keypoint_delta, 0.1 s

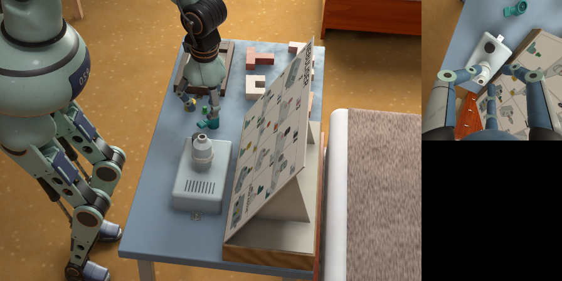R -23 1036 1183, -1 100 0, 100 1 -7, 41, tips 0 -29 146, 24 14 146, -25 14 146. Base. Camera 1237, -1 69 72, 100 1 0

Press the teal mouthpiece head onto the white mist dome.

R505521532497500478500500526t500499500i501501500m499500500
